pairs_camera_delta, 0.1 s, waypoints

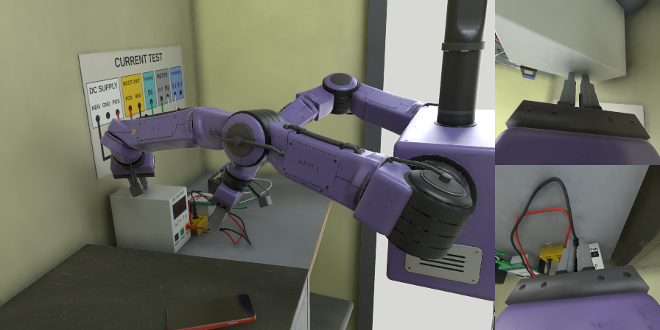R -79 148 1069, -38 83 40, -30 29 -91, 8. L -273 46 1099, -4 49 87, -99 6 -8, 13. Base. Camera 512, -5 -96 -29

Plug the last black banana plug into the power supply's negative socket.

R: position x=-23 y=+15 z=-9 rotation rx=-0.1 ry=-0.1 rz=+0.0 grip=-8 | L: position x=+1 y=+21 z=+7 rotation rx=-1.8 ry=+0.8 rz=-1.0 grip=+1 | base forward=+0 left=+0 turn_left=+0.0
